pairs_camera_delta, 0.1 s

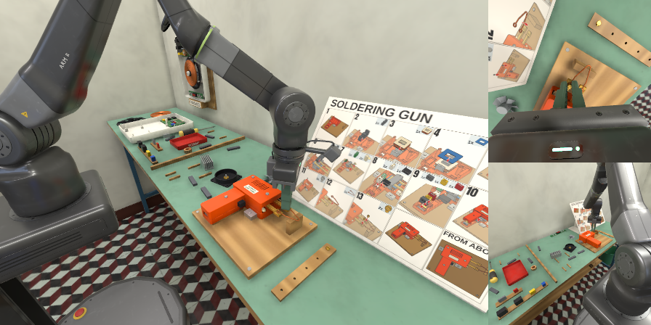R 101 96 532, 5 88 47, -33 45 -83, 8. Base. Camera 402, -5 -88 -47

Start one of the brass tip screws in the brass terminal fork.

position x=+1 y=+0 z=+0 rotation rx=+1.1 ry=+24.8 rz=+12.9 grip=-8 | base forward=+0 left=+0 turn_left=+0.0
